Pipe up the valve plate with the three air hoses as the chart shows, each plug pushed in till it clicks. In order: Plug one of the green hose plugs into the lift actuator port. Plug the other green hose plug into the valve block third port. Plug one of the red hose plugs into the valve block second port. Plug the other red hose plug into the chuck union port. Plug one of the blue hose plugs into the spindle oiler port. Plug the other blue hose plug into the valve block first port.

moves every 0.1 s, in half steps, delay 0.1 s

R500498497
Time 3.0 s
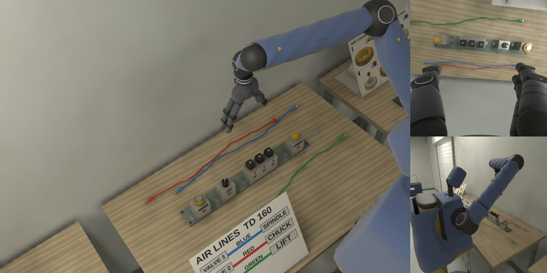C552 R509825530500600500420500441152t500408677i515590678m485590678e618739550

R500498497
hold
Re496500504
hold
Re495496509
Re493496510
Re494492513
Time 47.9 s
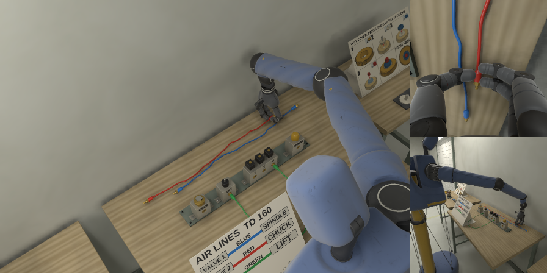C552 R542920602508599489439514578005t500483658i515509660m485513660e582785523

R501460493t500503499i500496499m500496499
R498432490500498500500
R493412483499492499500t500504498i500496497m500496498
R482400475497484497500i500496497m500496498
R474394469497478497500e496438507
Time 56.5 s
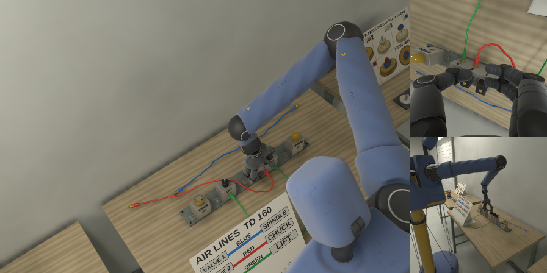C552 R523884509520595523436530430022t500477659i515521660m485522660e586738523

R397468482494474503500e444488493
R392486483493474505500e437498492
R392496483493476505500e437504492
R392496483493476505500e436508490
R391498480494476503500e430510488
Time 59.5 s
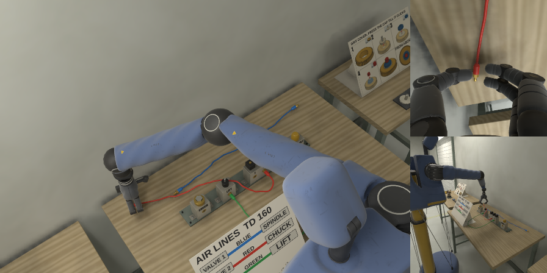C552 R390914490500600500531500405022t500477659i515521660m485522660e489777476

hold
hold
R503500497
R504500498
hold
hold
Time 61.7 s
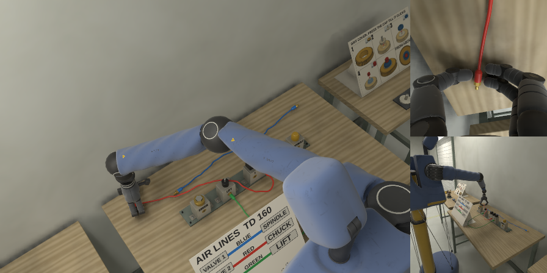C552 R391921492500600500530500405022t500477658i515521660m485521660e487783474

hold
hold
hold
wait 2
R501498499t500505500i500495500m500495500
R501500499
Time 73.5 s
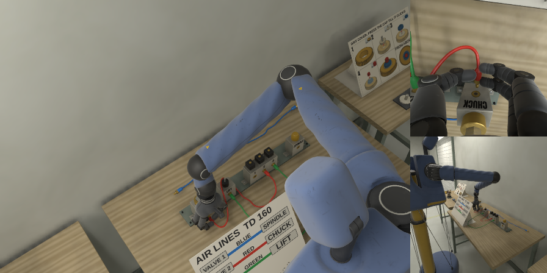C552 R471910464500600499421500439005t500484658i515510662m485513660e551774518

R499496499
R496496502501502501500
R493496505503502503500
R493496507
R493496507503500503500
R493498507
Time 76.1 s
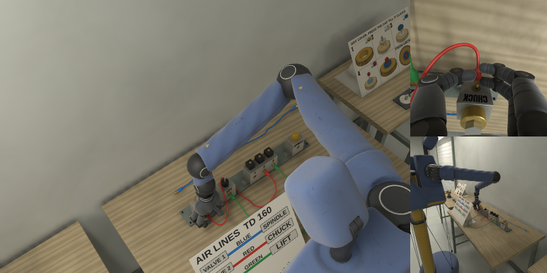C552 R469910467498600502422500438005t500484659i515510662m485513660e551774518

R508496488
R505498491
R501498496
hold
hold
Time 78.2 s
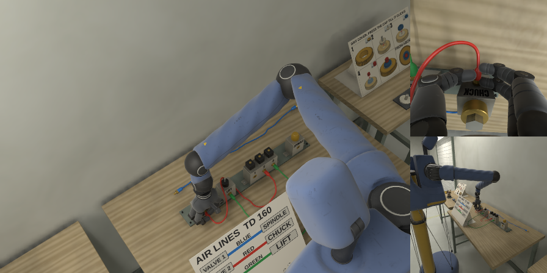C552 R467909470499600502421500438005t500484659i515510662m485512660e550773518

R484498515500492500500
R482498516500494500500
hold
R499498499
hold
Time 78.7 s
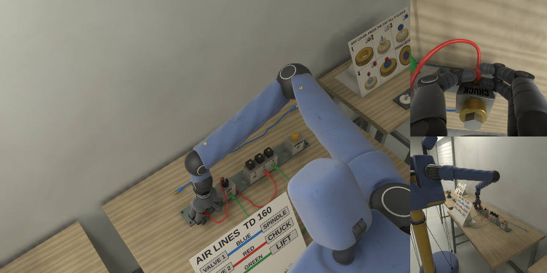C552 R467909471498600502425500434005t500484659i515510662m485512660e550772518

hold
hold
hold
hold
hold
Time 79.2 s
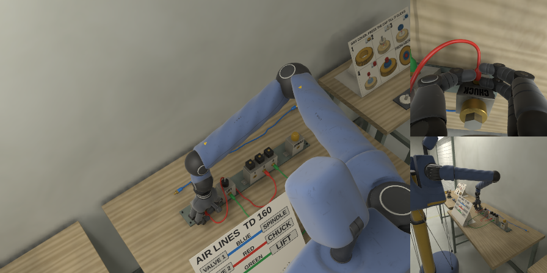C552 R467909471498600502425500434005t500484659i515510662m485512660e550772518

R497500497t500509495i500492494m500494497
Rt500501498i500502497m500502499
R500498497t500494499i500510498m500509500
R501498496t500493500i500511498m500510500
R500498494t500493501i500510500m500510501
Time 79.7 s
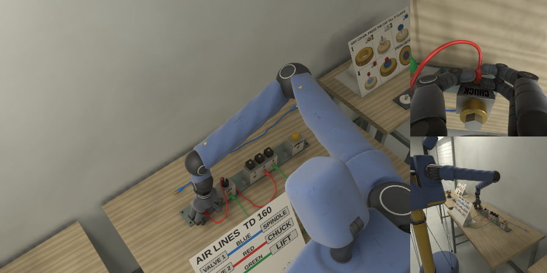C552 R467909471498600502425500434013t500481658i515516660m485516659e550772518

Rt500497501i500504500m500507501
R501494493t500499500
R507474490t500501500m500501500
R509450487499502499500m500498500
R514424494499508499500e517456508
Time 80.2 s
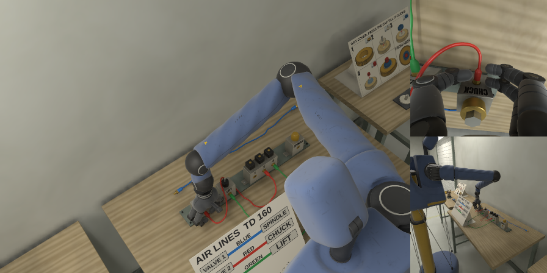C552 R468905469499600501424500435024t500477659i515522660m485524660e551770518

R517408505497514497500m500498500e526442510
R522400520497520497500
R529406537497522497500
R541424559499524499500
R553446575500526497500e583464516
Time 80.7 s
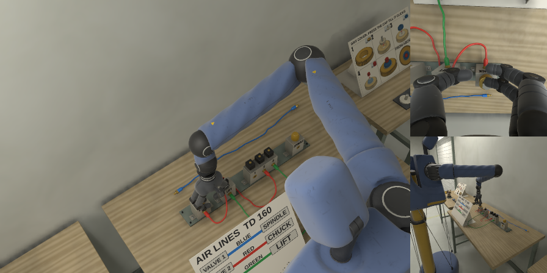C552 R475882477499600500414499449022t500477659i515522660m485522660e565755522

R558470585500528497500e587480514
R561488588500530497500e593490514
R564496590500528500500
R563498589500526500500
R564500587501524499500
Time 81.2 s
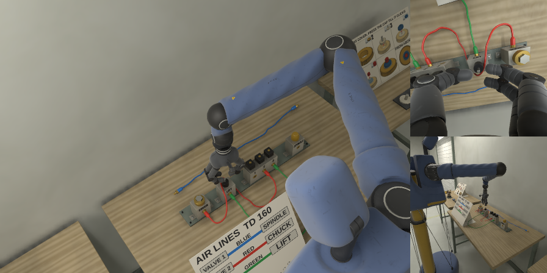C552 R491878501500600499404500472022t500477659i515522660m485522660e589753525

R562500589501524499500e578502500
R564500587501524499500e572500498
R563498589501524499500e568500497
R563496589503524500500e569502495
R563498589501524501500e561504493
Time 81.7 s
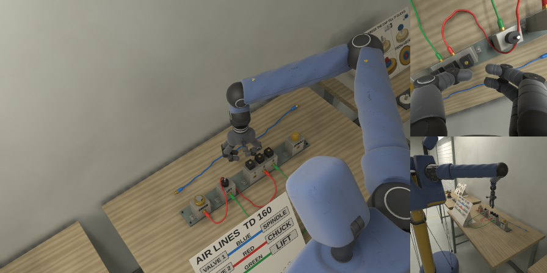C552 R508879525500600499400500493022t500477659i515522660m485522660e608752525

R564500587500524500500
R563498589501524499500
R563498589503524500500
R563498589503524500500e542502492
R564498587501524499500e532502494
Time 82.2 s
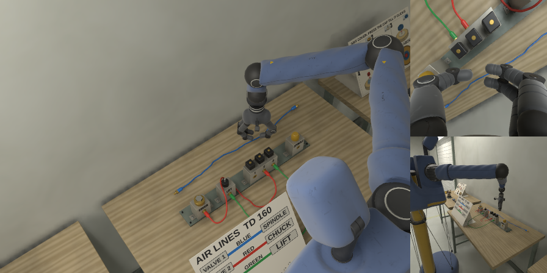C552 R523880547500600499401500513022t500477659i515522660m485522660e620754523

R563498589501524499500e525508496
R563500589503524500500e521508495
R564500587503524500500e517508496
R564498587501524501500e514510496
R563494589501524501500
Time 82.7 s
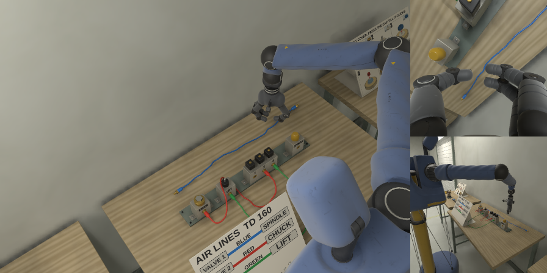C552 R540880571500600499406501535022t500477659i515522660m485522660e627755521

R564502587501524499500
R561496590501526499500
R561502588501528499500
R562510586503528500500e476518505
R559524583503526500500e464524510
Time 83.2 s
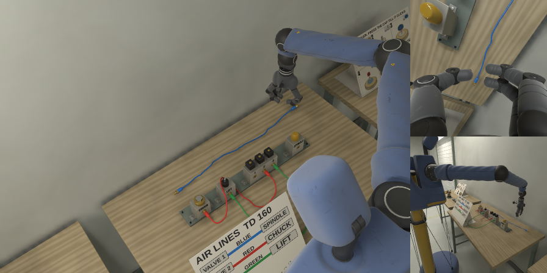C552 R558882598500600499418501558022t500477659i515522660m485522660e627757522

R555540577504524498500e455538511
R546566563504524498500e445554513
R534586549503522500500e440568510
R523592534503516500500
R517596520503512500500
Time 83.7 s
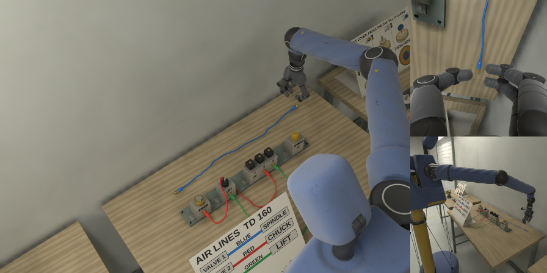C552 R569900614500600499431501573022t500477659i515522660m485522660e615770524

R508580510
R503566497
R498536493
R498512493501500499500
hold
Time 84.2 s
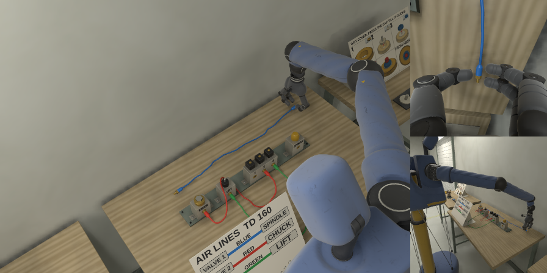C552 R571914616500600499434501575022t500477659i515522660m485522660e610779523

R498496496
hold
R500500497501502501500
R500506497
R500508497
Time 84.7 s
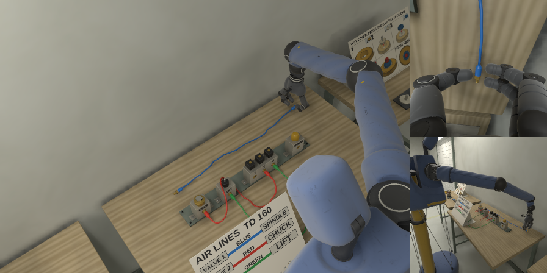C552 R570915616500600500434500575022t500477659i515522660m485522660e609780523

R498508496
R498508496
R500508494
R500508494
R501506496
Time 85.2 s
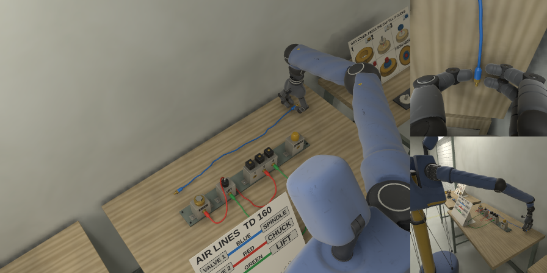C552 R570919616500600500434500575022t500477659i515522660m485522660e608783523

R498508496
R498508496
R500508494501500499500
R501508496
R500494494
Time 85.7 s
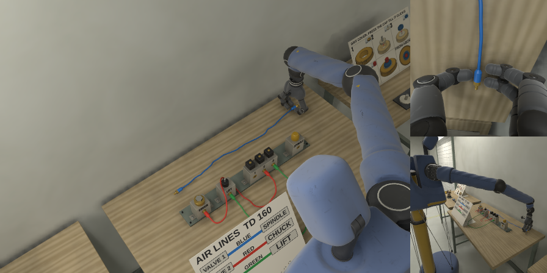C552 R570921616500600500434500575022t500477658i515522660m485522660e606784523

hold
hold
hold
hold
R501496496
Rt500501500i500499500m500499500
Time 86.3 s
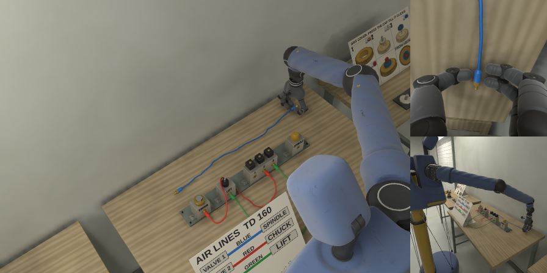C552 R570921616500600500434500575022t500477658i515521660m485522660e607784523

Rt500504500i500496500m500495500
R501498496t500504500i500496500
Rt500504500i500496500m500495500
Rt500503500i500496500m500495500
Rt500503500i500496500m500495500
Rt500498500i500496500m500501500
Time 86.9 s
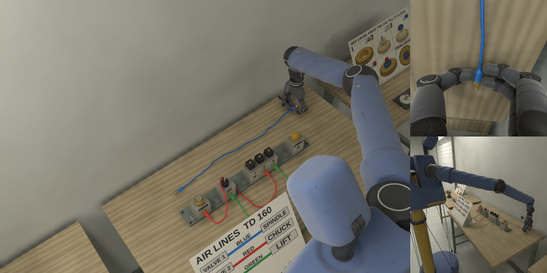C552 R570921616500600500434500575011t500482659i515515660m485515660e606784523

Ri500496500
R500498494i500495500
Ri500495500
Rt500501500i500500501
Rt500506498i500498498m500496498
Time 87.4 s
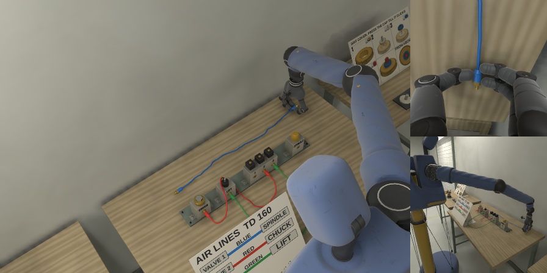C552 R570921616500600500434500575011t500480658i515511660m485517660e607784523

Rt500510495i500494496m500492496
Rt500512494i500491495m500490496
R500480494
R500456494
R497430492500498500500t500511495m500491496
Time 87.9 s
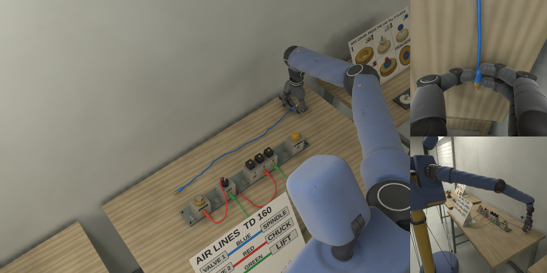C552 R570919616500600500434500575007t500484657i515511659m485515659e607784523

R493412483500492500500
R488398478500482500500i500490495
R482392473499474501500e523438502
R474396463497470500500e514438502
R465404452499468499500
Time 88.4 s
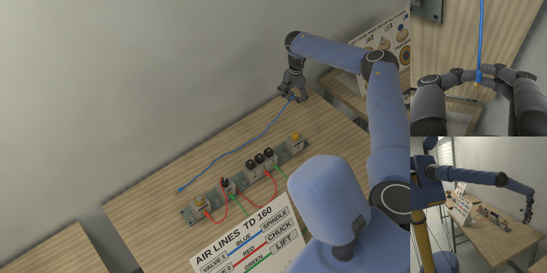C552 R566893611500600501422499563006t500484657i515511660m485515660e621765523

R457422437499466499500
R451438423499464499500
R446460411497462500500
R443476405497464500500
R443486402497466500500e504486498
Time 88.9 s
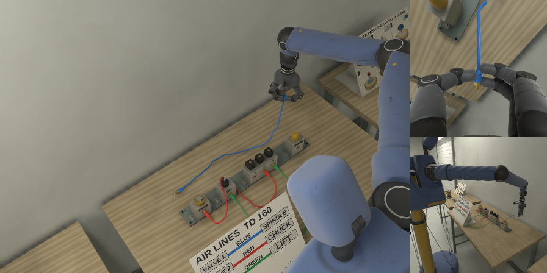C552 R555880594500600501408499538006t500484657i515511660m485515660e629756521

R443490402499466499500e497484500
R447490401499466499500e500490500
R454492396497466500500e500496500
R471494392497466500500
R489496390497464500500
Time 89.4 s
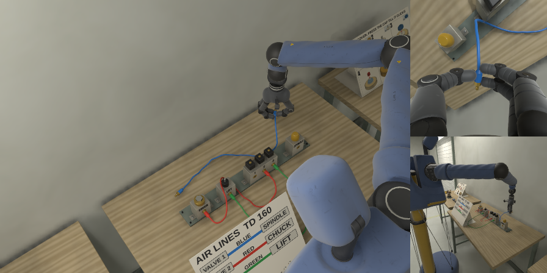C552 R542878568500600501400500509006t500484657i515511660m485515660e632752520

R510500390497464500500
R529502394497466500500e550502483
R541504395497468500500e556500480
R547504397499466499500
R552510404499464499500
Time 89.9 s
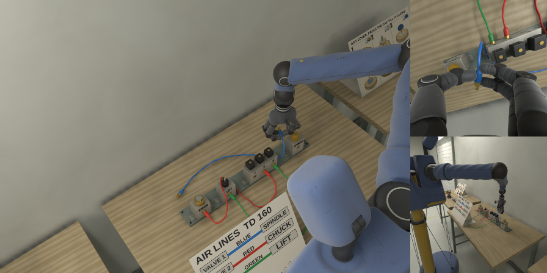C552 R549878538500600501403500474006t500484657i515511660m485515660e647752515

R554522414497464500500
R555542442497464500500
R555566475499464499500e537526483
R551580509499470499500e526524489
R547582532500476500500e514528494
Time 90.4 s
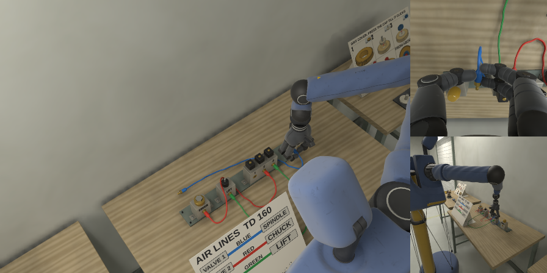C552 R563892527500600500416501445006t500484657i515511660m485515660e658758510

R545574543500484500500
R543566545
R536548541501498501500
R531538531
R518522519
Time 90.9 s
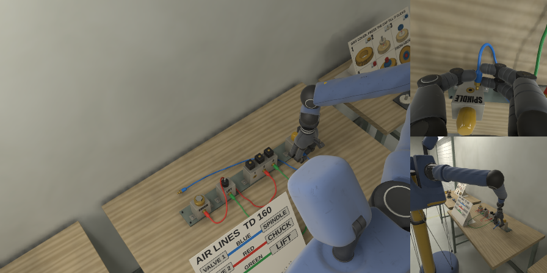C552 R573909538500600500421500439006t500484657i515511660m485515660e660763509

hold
R499498499
hold
hold
hold
hold
